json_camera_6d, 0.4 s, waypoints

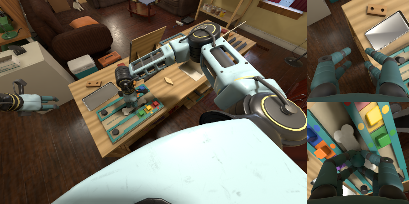R -118 8 600, -1 48 88, 11 87 -48, 9, tips 20 -12 128, 19 13 129, -19 4 128, -19 -6 128. L -494 12 491, -7 7 99, 99 -15 8, 32, tips 19 24 131, 19 -23 131, -19 -24 131, -19 24 131. Base. Camera 602, 0 -48 -88
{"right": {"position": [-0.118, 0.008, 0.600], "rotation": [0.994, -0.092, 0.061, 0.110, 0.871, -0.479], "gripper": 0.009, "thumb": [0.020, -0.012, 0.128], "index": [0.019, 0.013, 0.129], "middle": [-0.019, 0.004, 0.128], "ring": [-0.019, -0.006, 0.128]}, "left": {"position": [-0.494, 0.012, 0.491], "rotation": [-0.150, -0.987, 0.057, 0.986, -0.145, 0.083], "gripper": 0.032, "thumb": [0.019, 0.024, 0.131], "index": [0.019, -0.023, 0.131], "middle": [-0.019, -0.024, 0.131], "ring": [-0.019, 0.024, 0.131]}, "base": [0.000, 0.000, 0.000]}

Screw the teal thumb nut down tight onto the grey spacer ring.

{"right": {"position": [-0.116, 0.008, 0.600], "rotation": [0.592, 0.707, -0.386, -0.806, 0.516, -0.290], "gripper": 0.000, "thumb": [0.019, 0.006, 0.119], "index": [0.021, -0.018, 0.110], "middle": [-0.019, -0.022, 0.110], "ring": [-0.019, 0.020, 0.110]}, "left": {"position": [-0.494, 0.012, 0.491], "rotation": [-0.149, -0.987, 0.057, 0.986, -0.144, 0.084], "gripper": 0.032, "thumb": [0.019, 0.025, 0.131], "index": [0.019, -0.023, 0.131], "middle": [-0.019, -0.025, 0.131], "ring": [-0.019, 0.025, 0.131]}, "base": [0.000, 0.000, 0.000]}
